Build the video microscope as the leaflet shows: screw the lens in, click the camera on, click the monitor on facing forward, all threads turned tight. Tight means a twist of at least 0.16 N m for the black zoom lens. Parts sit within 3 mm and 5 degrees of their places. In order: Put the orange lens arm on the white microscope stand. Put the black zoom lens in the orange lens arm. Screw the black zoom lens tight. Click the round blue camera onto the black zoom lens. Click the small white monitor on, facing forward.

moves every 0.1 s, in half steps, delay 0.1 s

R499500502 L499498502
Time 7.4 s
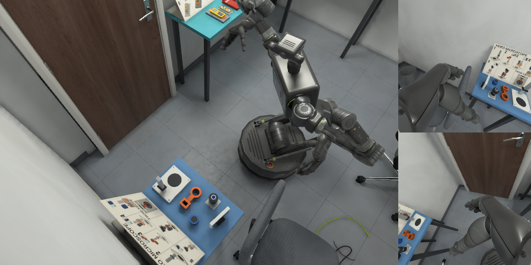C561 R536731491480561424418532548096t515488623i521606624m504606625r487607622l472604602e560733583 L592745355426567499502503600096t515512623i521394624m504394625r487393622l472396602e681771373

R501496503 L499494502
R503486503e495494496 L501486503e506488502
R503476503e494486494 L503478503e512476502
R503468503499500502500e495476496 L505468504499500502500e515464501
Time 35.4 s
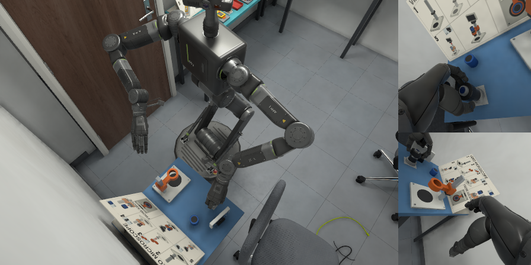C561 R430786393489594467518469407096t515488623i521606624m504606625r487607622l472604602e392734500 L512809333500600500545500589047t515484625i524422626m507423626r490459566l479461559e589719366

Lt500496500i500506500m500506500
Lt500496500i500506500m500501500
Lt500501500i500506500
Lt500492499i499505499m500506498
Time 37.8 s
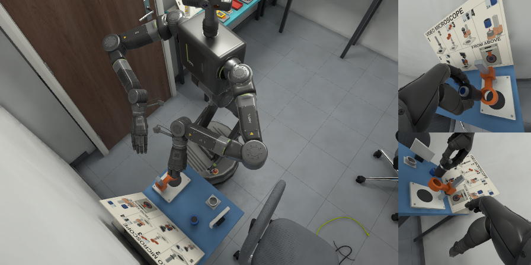C561 R429786393490594467518469407096t515488623i521606624m504606625r487607622l472604602e392734500 L466779359499600498517502598035t515479624i525430625m507429626r490457556l478458551e541730350

L490508511e481504500
hold
hold
hold
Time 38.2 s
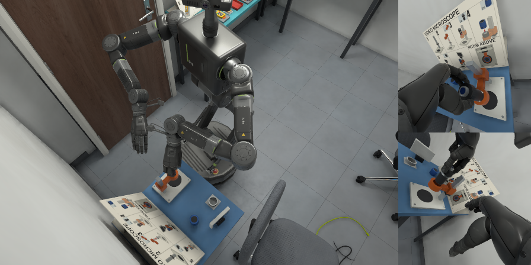C561 R430786393490594467518469407096t515488623i521606624m504606625r487607622l472604602e392734500 L464781360499600498515502599035t515479624i525430625m507428626r490457556l478458551e539730350

L499498502502500501500
L500498500
L500502500503498499500
L500504500504498499500
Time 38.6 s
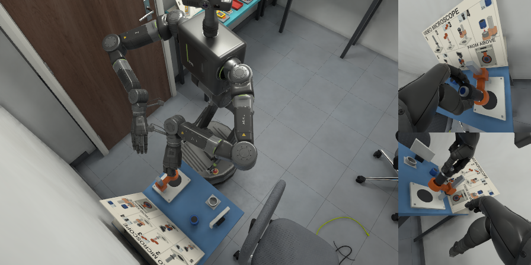C561 R430786393490594467518469407096t515488623i521606624m504606625r487607622l472604602e392734500 L464781360499600499515501599035t515479624i525430625m507428626r490457556l478458551e539730350

L500508500504498499500
L500514500
L499522502
L499528502
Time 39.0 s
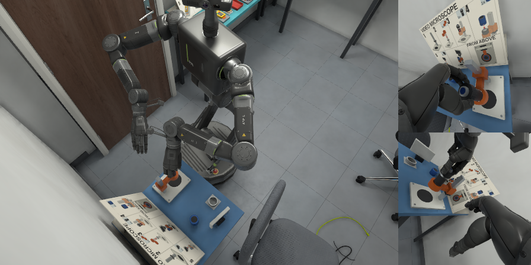C561 R430786393490594467518469407096t515488623i521606624m504606625r487607622l472604602e392734500 L464784359499600502514499599035t515479624i525430625m507428626r490457556l478458551e539732351

L499534502
L499538502
L499530502
L501522503
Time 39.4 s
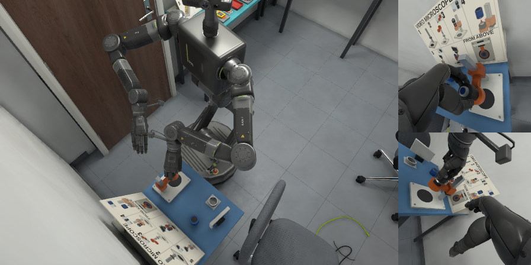C561 R430786393490594467518469407096t515488623i521606624m504606625r487607622l472604602e392734500 L464793359499600502514498599035t515479624i525430625m507428626r490457556l478458551e539736351

L501510503
L501504504
L499500504
hold
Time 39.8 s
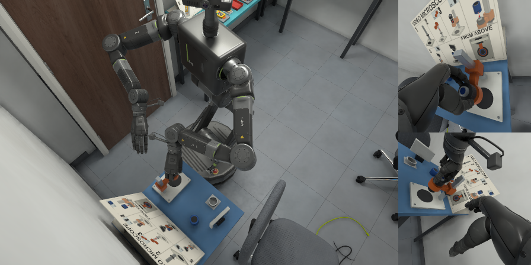C561 R430786393490594467518469407096t515488623i521606624m504606625r487607622l472604602e392734500 L464795359499600501514499599035t516479624i525430625m507429626r490457556l478458551e539736352

hold
L499500502500522500500
L499500504500548500500e542480495
L499500504501576498500
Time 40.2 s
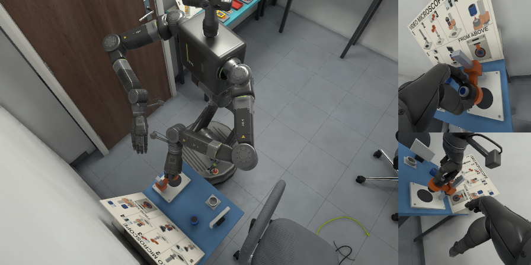C561 R430786393490594467518469407096t515488623i521606624m504606625r487607622l472604602e392734500 L464795359500600501530499595035t515479624i525430625m506429625r490457556l478458551e543735351

L499500504499598497500
L501500504498606499500
L501500504498606499500e568462507
L501500504498592499500
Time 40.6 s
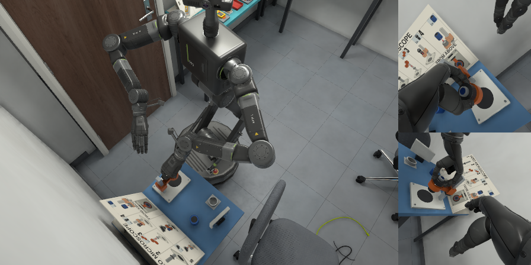C561 R430786393489594467518469407096t515488623i521606624m504606625r487607622l472604602e392734500 L464795360502600499587499550035t515479624i525430625m506429625r490457556l478458551e558728352

L501500504500580500500
L501500504501572498500e506480500
L501500504498568499500
L501500504498566499500
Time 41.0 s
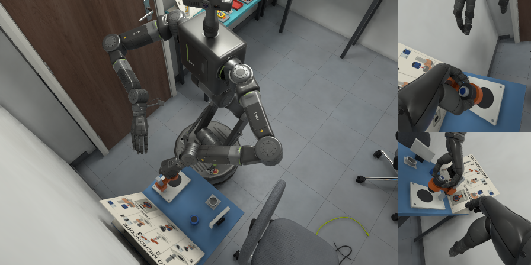C561 R430786393490594467518469407096t515488623i521606624m504606625r487607622l472604602e392734500 L464795360502600497600498497035t516480624i525430625m506429625r490457556l478458551e561723352

L501500503500566500500
L501500503500570500500
L501498503498574499500e470522496
L501498503499580497500
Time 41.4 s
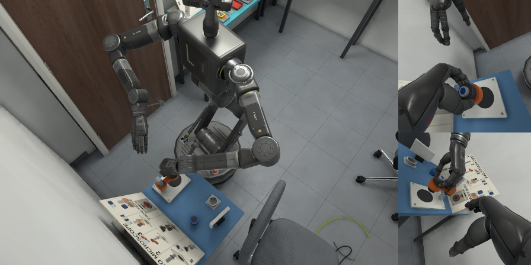C561 R430786393489594467518469407096t515488623i521606624m504606625r487607622l472604602e392734500 L464795360500600495585497448035t516479625i525430625m506429625r490457556l478458551e557725351

L501498503501592498500
L501498503501602498500
L501498503498608499500
L501498503498608499500
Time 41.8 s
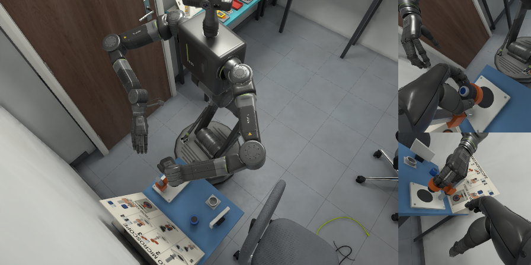C561 R430786393489594467518469407096t515488623i521606624m504606625r487607622l472604602e392734500 L464795360498600495529496404035t516479624i525430625m506429625r490457556l478458551e542729350

L501498503499610497500e403504504
L501498503498608495500t502460484i497521493m499520492e406488508
L499498502498590495500t500482496i498509498m500509497
L499496502499568497500t500501500i500499500m501500500
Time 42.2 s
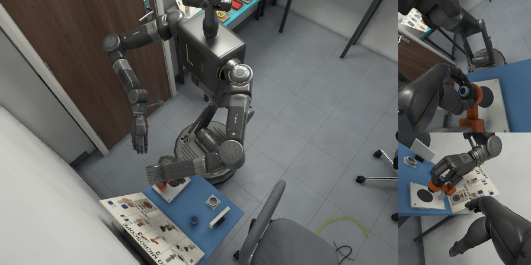C561 R430786393490594467518469407096t515488623i521606624m504606625r487607622l472604602e392734500 L464795360496600496456495410036t516480624i525430625m506429625r490457556l478458551e524729352

L499496502501540498500t500501500i500499500m500499500
Lt499501500i500499500m500499500
L501496503501486498500t499501500i500499500m500498500e503494499
L501496503500460500500t500504500i500497500m500496500r500500501
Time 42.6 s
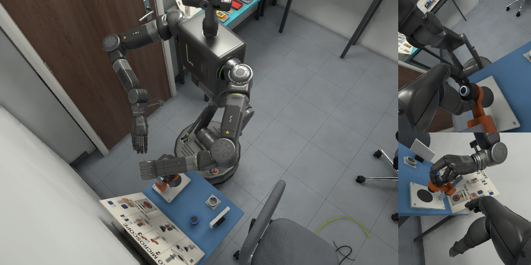C561 R430786393490594467518469407096t515488623i521606624m504606625r487607622l472604602e392734500 L464795360497600497445496417041t516482625i525427626m507426626r490457556l478458551e522728352

L501498503502430501500t499508499i499491499m500492499r500502503l500500503
L501498503502408501500t499505500m500495500r500502506l501502505
L501498503503396503500t499502500i499497500m500498500r500501504l500501503e584500491
L501496503503392503500t499499500l500502504
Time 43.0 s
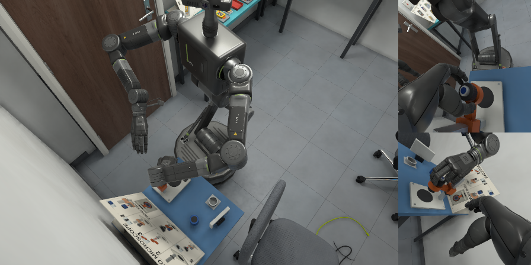C561 R430786393490594467518469407096t515488623i521606624m504606625r487607622l472604602e392734500 L464795360498600497504497400054t516488624i524419625m507420626r490459561l478460555e535729350

L501496503503390503500t500498500r500500502l501502503
L501496503503392503500l501501503e592486504
L501496503503400503500t500499500r500500502
L499496504503410503500r500500502l500500501
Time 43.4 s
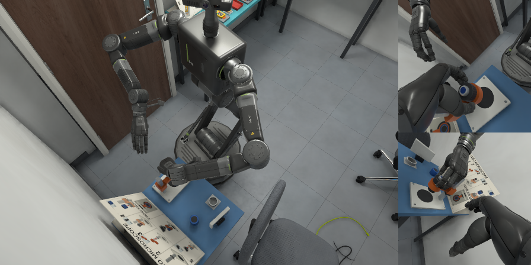C561 R430786393490594467518469407096t515488623i521606624m504606625r487607622l472604602e392734500 L464795359499600498574499433051t515487624i524420625m507420626r490459563l479461559e554726351

L499496504501418503500r500500502l500500501
L501496504501426503500r500500502
L501496504501434503500
L501498504501436503500
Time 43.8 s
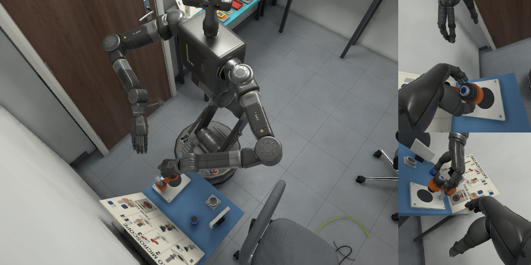C561 R430786393490594467518469407096t515488623i521606624m504606625r487607622l472604602e392734500 L464795360499600498598501482051t515486624i524420625m507420626r490459566l479461559e562724353

L501498504501434503500e514522507
L499496504501430503500e510540508
L500498500499428502500e502548507
L500496500499416502500e481558506
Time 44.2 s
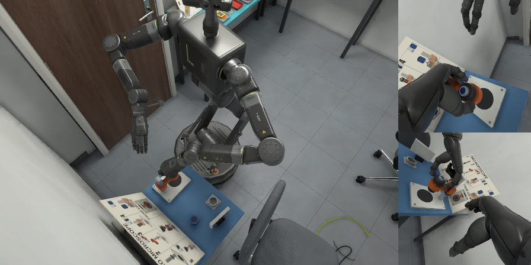C561 R430786393490594467518469407096t515488623i521606624m504606625r487607622l472604602e392734500 L464795360498600499594502533051t515486624i524420625m507420626r490459566l479461559e564731354

L499496502501400503500t500498500i500502500m500502500
L497498501501392503500t500495500i500505500m500505500
L497498501502392501500i500505500m500505500
L499498502500410500500t500495500i500505500m500505500
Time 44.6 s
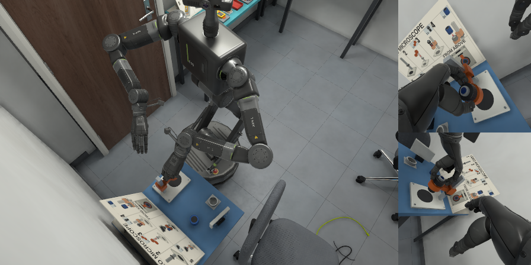C561 R430786393489594467518469407096t515488623i521606624m504606625r487607622l472604602e392734500 L464795359497600499545502589043t515483624i524424626m507424626r490459566l479461559e551743355

L501498504501434498500t500499500i500501500m500502500
L501498503499478497500t501486498i499507499m499507498r500500499l500500499
L501498503499526497500t502472492i498514497m499514495r500500497l501500497
L503498503499566497500t503467489i498516496m499517494
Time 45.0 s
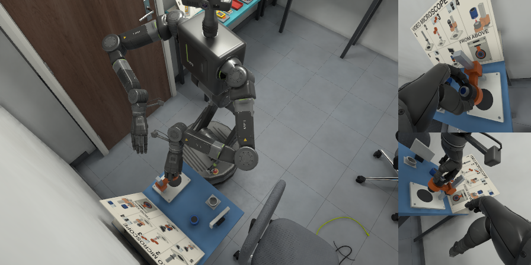C561 R430786393490594467518469407096t515488623i521606624m504606625r487607622l472604602e392734500 L464795360497600498528502596037t516479624i523428625m506427625r490459564l479461558e546747355

L503498503499594497500t501473492i499513497m500514496r500500497l501499497e583446493
L502498501497606497500t500477494i499512497m500513496r500500497l501499497
L501498503499608497500t499483496i499509498m501510497
L501498503498598499500t498488498i499507499m501507498r500500497l500500498e548450502
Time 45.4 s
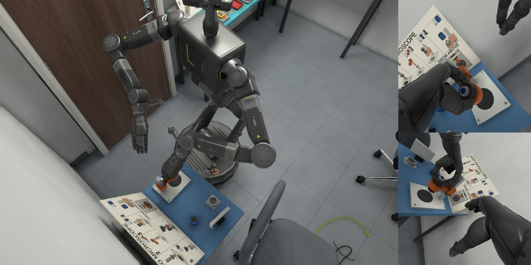C561 R430786393489594467518469407096t515488623i521606624m504606625r487607622l472604602e392734500 L464795360499600498580502560036t516478624i524428625m506427625r490459561l479460555e558739354

L501498503500584500500t498492499i500505500m501506499l500500498
L502498501500574500500t498494499i500503499m500505499r500499497l500500498
L502500501500572500500t499495499i500502499m500504499l500499499
L500500500498570499500t499496499m500503499r499498499
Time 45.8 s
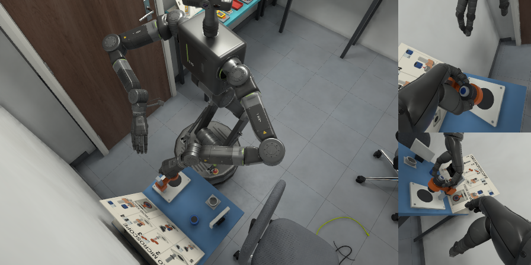C561 R430786393490594467518469407096t515488623i521606624m504606625r487607622l472604602e392734500 L464795360499600498600501496038t515480624i524428625m506427625r490459558l479460552e565730354

L500498500498570499500m500504499r499499501l500500501
L500498500498576499500t499491499i499504500m500506499l500500501
L499498502500582500500t500485497i499507499m500508498
L499498502500588500500t500482496i499509498m500509497r500499499l500499499
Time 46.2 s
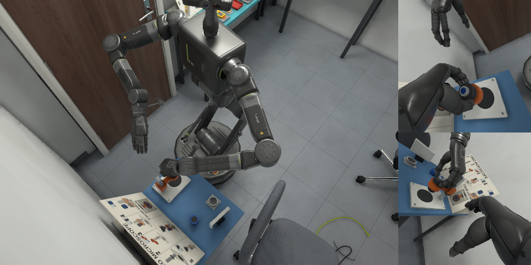C561 R430786393489594467518469407096t515488623i521606624m504606625r487607622l472604602e392734500 L464795359499600497587500451038t515480624i524428625m506427625r490458558l478459553e561731353

L499498502498600499500t499485497i499507499m500508498r500499498
L497498503499608497500t499488498i499506499m500507498l500499498e408510491
L497498503499610497500t499490498i499505499m500506499
L499496504499608497500t499491498m500505499r500500499
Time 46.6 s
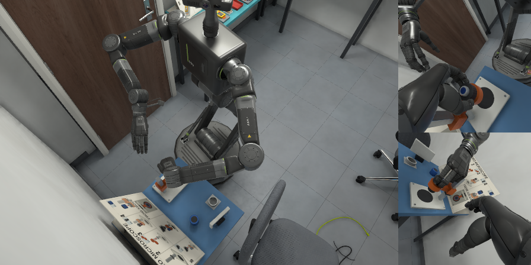C561 R430786393490594467518469407096t515488623i521606624m504606625r487607622l472604602e392734500 L464795359498600498521499402037t515480624i524428625m506427625r490457557l478458551e540735351

L499498504499610497500t499492499i499504499e403492506
L497496503497604497500t499495499i500502499m500503499
L497496503497582497500t500498500i500501500m500501500
L499496504499558497500t500501500i500499500m500499500
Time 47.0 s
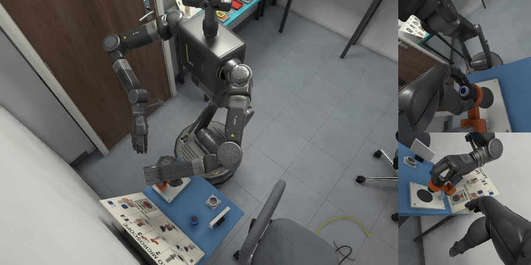C561 R430786393490594467518469407096t515488623i521606624m504606625r487607622l472604602e392734500 L464795359498600498451497413038t516480624i524427625m506427625r490457556l478458551e523734353

L499496504500530500500i500499500m500498500
Lt499502500i500498500m500498500
Lt499502500i500498500m500497500
L501498503t499505500i500495500m500495500r500501502l500501501
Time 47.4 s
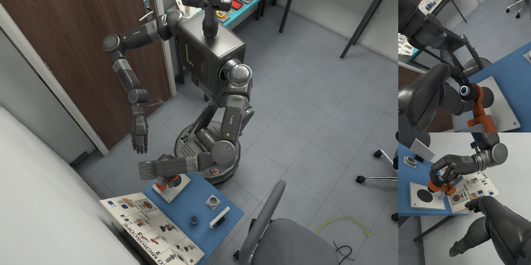C561 R430786393490594467518469407096t515488623i521606624m504606625r487607622l472604602e392734500 L464795360498600498440497420043t515483624i524425625m506424626r490457556l478458551e521734353

Lt500504500r500501504l501503503
Lr500503505l500501504
L501498503r500501506l501501503
Li499499500
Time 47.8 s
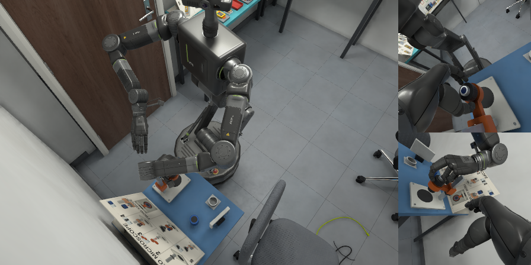C561 R430786393490594467518469407096t515488623i521606624m504606625r487607622l472604602e392734500 L464795360498600498440497420051t515486624i524421625m506420626r490460562l478460555e521734353

Lr500499503l501500502
L501498503r500500502l500500502
Lr500500502
Ll500500502
L501498503500484500500
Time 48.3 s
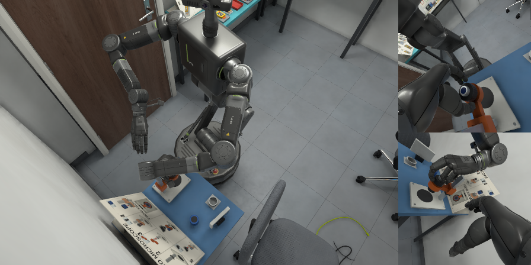C561 R430786393490594467518469407096t515488623i521606624m504606625r487607622l472604602e392734500 L464795359498600498440497420051t515487624i523420625m506420626r490459566l478461558e521734353

L501498503500462500500e521498495
L501498503502434501500l501500501
L501496503501410503500
L502498501501396503500e587504492
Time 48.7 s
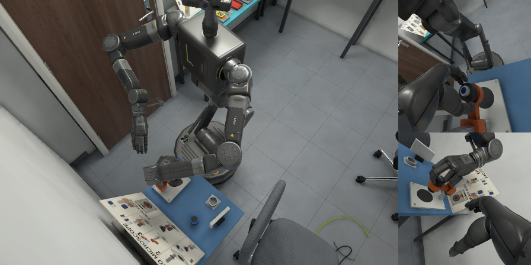C561 R430786393490594467518469407096t515488623i521606624m504606625r487607622l472604602e392734500 L464795360498600498483498402052t515487624i523420625m506420626r490459566l479461559e530734352

L502498501503392503500
L501496503503392503500e597492500
L501496504503392503500
L501496504501398503500
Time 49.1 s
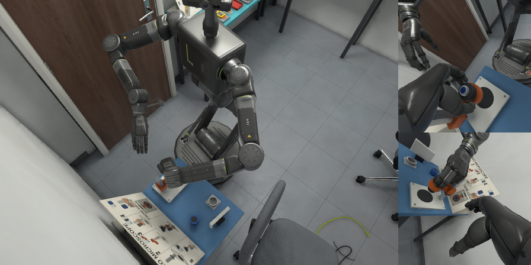C561 R430786393490594467518469407096t515488623i521606624m504606625r487607622l472604602e392734500 L464795359499600498559499419052t515487624i523420625m506420626r490459566l479461559e551733352

L499496502501406504500
L499498502501414504500e554476508
L501498504501424503500
L501496504501430503500
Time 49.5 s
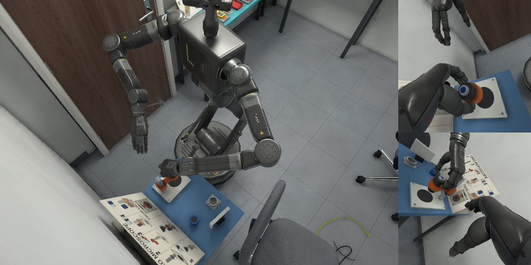C561 R430786393489594467518469407096t515488623i521606624m504606625r487607622l472604602e392734500 L464795359499600498596501472052t515487624i523420625m506420626r490459566l479461559e562729353

L501498504501432503500e523508508
L499498504501430503500e516530510
L499498504502428501500e505546510
L499496504502422501500e492554510
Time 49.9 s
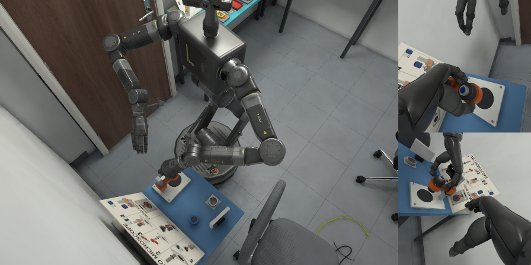C561 R430786393490594467518469407096t515488623i521606624m504606625r487607622l472604602e392734500 L464795360499600499597502523052t515487624i523420625m506420626r490459566l479461559e566734355

L499496502501410503500
L500498500499400502500t500497500i500502500m500503500
L497498501500396500500t500495500i500505500m500505500
L499498502500396500500m500505500
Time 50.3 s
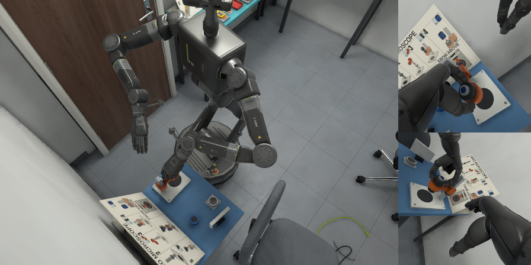C561 R430786393489594467518469407096t515488623i521606624m504606625r487607622l472604602e392734500 L464795359497600499559502581047t515484624i523422625m506423626r490459566l479461559e556746356

L499498502500412500500t500496500i500504500m500505500
L501498503500442500500t499500500i501500500m500501500
L501498504499490497500t500487498i500506499m500506498r500500499
L501498504499534497500t502470491i499514497m499514495r500500497l500500498e527476490
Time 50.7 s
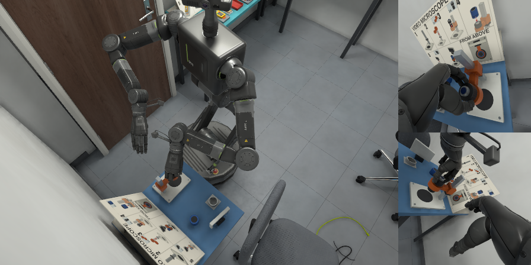C561 R429786393490594467518469407096t515488623i521606624m504606625r487607622l472604602e392734500 L464795359497600498519502598041t515482624i524425625m506426626r490459566l479461559e545754358

L501498503499572497500t504459484i498520495m499521492
L502498501499596497500t503465488i498516496m500518494r500500497l501500497
L502498501499608497500t502469490r500500497
L501498503499606497500t501476493i498512498m500513496l501500498
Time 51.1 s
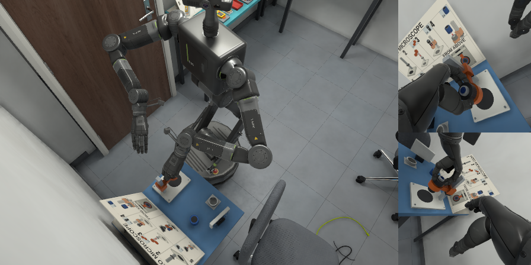C561 R430786393489594467518469407096t515488623i521606624m504606625r487607622l472604602e392734500 L464795360499600499576502565036t516478624i524428625m506427625r490459562l479460556e560743356

L501498503498594499500t500483496i499508499m500510498r500500497l500500498e542438494
L501498503498580499500t500488497i499506499m500508498l500500498e518438489
L501498503500574500500t500492499i499504500m500506499r500499497l500500498e503452491
L501498503500570500500t499494499i499503500m500505499r500499497l500499498
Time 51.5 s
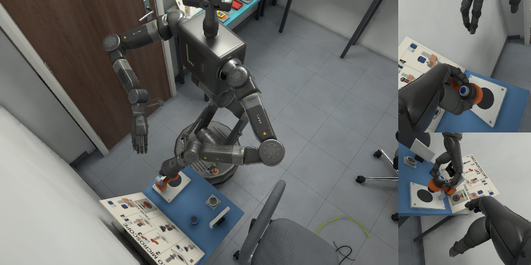C561 R430786393489594467518469407096t515488623i521606624m504606625r487607622l472604602e392734500 L464795360499600498600501507037t515479624i524427625m506427625r490459559l479460554e565731355

L502498501500568500500t499495499i500502500m500504499
L502498501498568499500t499495499r499499499l500499499
L499498502498574499500i500503499m501505499r500499500l500499500e467502491
L499498502499582497500t499491499i499505499m501506499
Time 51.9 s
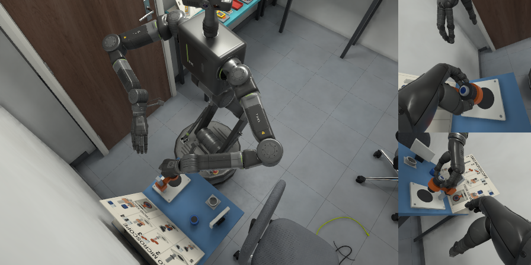C561 R430786393490594467518469407096t515488623i521606624m504606625r487607622l472604602e392734500 L464795359498600498590501456038t515480624i524427625m506426626r490458557l478459552e561730353

L499498502499590497500t500488498i499506499m500508498
L499498502498600499500t500486498i499506499r499499499l500500499
L501498504498606499500t500488498
L499498504497608497500t499489498i499505499m500507498e399508497
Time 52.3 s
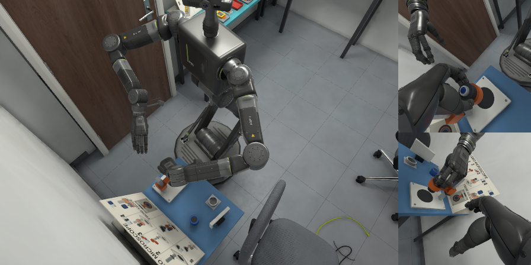C561 R430786393489594467518469407096t515488623i521606624m504606625r487607622l472604602e392734500 L464795359497600499539500408037t515479624i524427625m506427626r490457557l478459551e546735351

L499498504497610497500t499491498i499504499m500506498
L501498504497608497500t499492499m500505499
L501498504497602497500t499495499i500502500m500503499e414494510
L499498502497580497500t500498500i501500500m500501500
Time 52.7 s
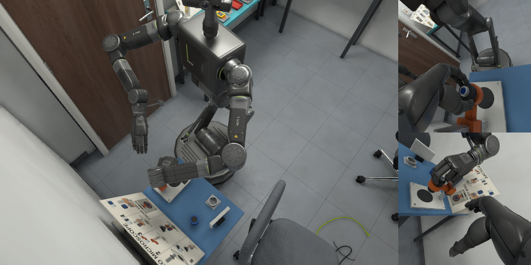C561 R430786393490594467518469407096t515488623i521606624m504606625r487607622l472604602e392734500 L464795359497600499462498408038t515481624i524428625m506427625r489457557l478459551e526734352

L499498502497546497500t500499500i500499500m500499500
L501498503498498499500t500501500i500498500m500498500
L501498503500452500500t499501500i499498500m500497500
L503498503500418500500t499502500i500497500m500497500
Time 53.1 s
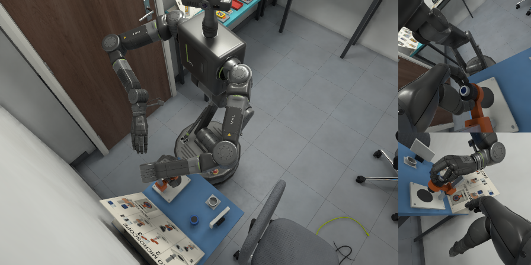C561 R429786393490594467518469407096t515488623i521606624m504606625r487607622l472604602e392734500 L464795360498600499459498409042t515482625i524426625m506425626r489457557l478459551e525735353

L501498503502400501500t500505500i500495500m500495500r500500502l500500501e579502492
L502498501501392503500t500505500l501503503
L502496501501392503500t500503500r500502506l501502505
L501498503501390503500r500501504l500501503e599488503
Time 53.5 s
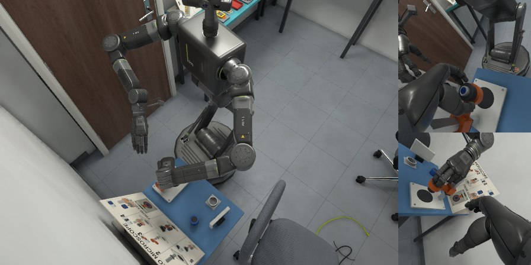C561 R430786393490594467518469407096t515488623i521606624m504606625r487607622l472604602e392734500 L464795359499600498534499406052t515487625i524421625m506420626r490458560l478461554e544735351

L499496502501394503500t500499500r500499504l500500502
L501496504503402503500r500500502l501500502
L501498504501410504500r500500502l501500502
L499498502501420503500
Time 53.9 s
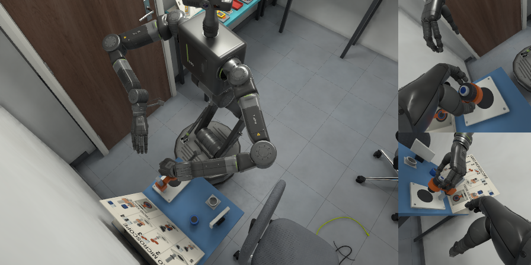C561 R430786393490594467518469407096t515488623i521606624m504606625r487607622l472604602e392734500 L464795359499600498589500454051t515486625i524421625m506420626r490458564l479461557e560731353

L499496504501428503500r500501501l500500502
L501498504501432503500r500501501
L501498504501432503500e518516508
L501498504501428503500r500501501e509538511
